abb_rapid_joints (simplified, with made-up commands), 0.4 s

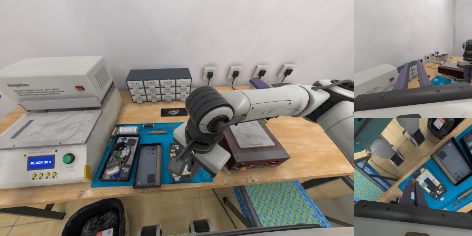R joints 85 27 -82 130 -90 98 -27, 291 -71 93, 0 0 -100, 78 63 0, 9. L joints 57 129 -71 126 30 47 -114, 377 344 354, 73 -68 1, -68 -73 0, 24. Torso joints 260. Base. Head -5 46. Camera 150 -7 481, 70 -6 -72, -9 -100 0
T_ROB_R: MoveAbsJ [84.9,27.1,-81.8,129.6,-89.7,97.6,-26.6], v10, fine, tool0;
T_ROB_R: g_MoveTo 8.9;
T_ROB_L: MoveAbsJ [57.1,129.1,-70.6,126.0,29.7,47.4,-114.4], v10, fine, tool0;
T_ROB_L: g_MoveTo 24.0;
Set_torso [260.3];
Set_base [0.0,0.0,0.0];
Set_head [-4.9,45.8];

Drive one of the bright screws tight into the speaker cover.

T_ROB_R: MoveAbsJ [85.9,27.3,-82.3,129.7,-89.1,97.0,28.1], v10, fine, tool0;
T_ROB_R: g_MoveTo 0.0;
T_ROB_L: MoveAbsJ [56.9,129.3,-69.9,125.9,29.8,47.4,-113.8], v10, fine, tool0;
Set_torso [257.3];
